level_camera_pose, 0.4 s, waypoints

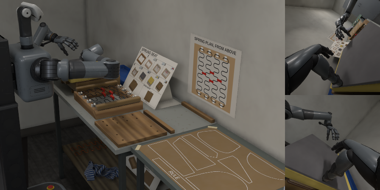R -351 782 2440, -18 88 43, -36 -47 81, 89, tips 17 -6 124, 28 100 125, 6 100 125, -13 40 66. L -486 774 2680, 64 77 -7, -62 56 55, 90, tips 17 6 124, 28 -99 125, 6 -100 125, -17 -100 121. Base. Camera 960, 0 38 93, 100 -1 0
R412696860482588543464453581089t500500500i500500500m500500500r500500500 L378693920564577493438556555090t500500500i500500500m500500500r500500500 B500500500

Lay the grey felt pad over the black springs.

R411706860482589542464454581089 L379703921562578493437555555090i500500501
